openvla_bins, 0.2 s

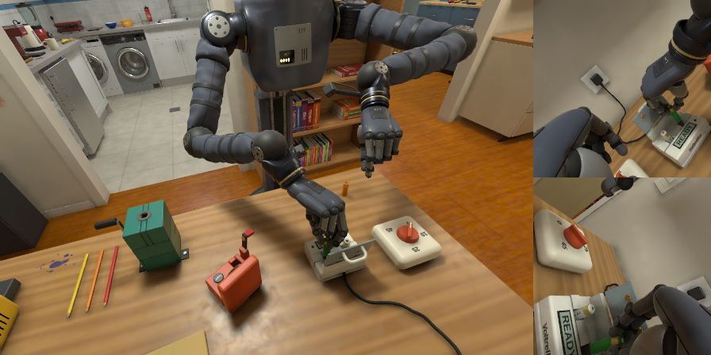R 124 127 500, 11 96 25, 84 5 -54, 5, tips 15 36 124, 24 56 126, 7 56 125, -10 43 56, -22 42 51. L 226 -20 548, 2 94 33, 14 -33 93, 14, tips 15 -26 125, 15 -67 126, 7 -43 74, -10 -40 66, -21 -39 59. Camera 513, -7 -77 -63

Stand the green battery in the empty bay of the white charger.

128 128 128 130 128 128 0 128 128 128 128 128 128 128 128 128 128 128 128 128 128 128 128 128 128 128 128 128 37 128 128 128 128 128 128 128 128 128 128 128 128 128 128 128
